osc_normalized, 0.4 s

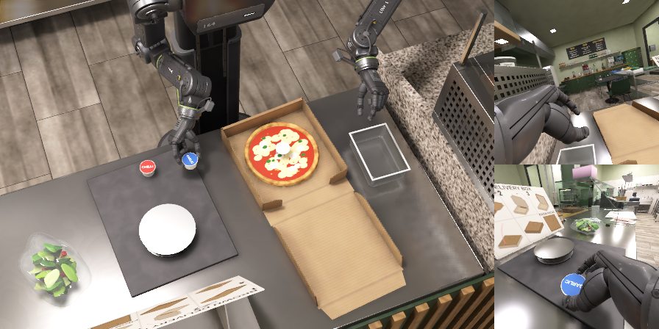R 389 -217 75, 65 13 -75, 20 -98 1, 24, tips 13 14 104, 12 64 105, 5 37 54, -8 33 49, -18 34 44. L 503 240 218, 53 -40 -75, -85 -24 -47, 14, tips 13 -21 105, 13 -58 106, 5 -37 62, -8 -34 55, -18 -33 50. Base. Camera 1406 -475 1736, -48 20 -85, 36 93 2

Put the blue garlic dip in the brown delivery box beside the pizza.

[0.201, 0.504, 0.067, 0.011, 0.010, 0.344, 0.77, 0.000, 0.000, 0.000, 0.000, 0.000, 0.000, 0.000, 0.006, -0.010, 0.000, 0.006, -0.004, 0.000, 0.000, 0.000, 0.002, 0.001, 0.000, 0.000, 0.000, 0.000, 0.65, 0.000, 0.000, 0.000, 0.000, 0.000, 0.000, 0.000, 0.000, 0.000, 0.000, 0.000, 0.000, 0.000, 0.000, 0.000, 0.000, 0.000, 0.000]
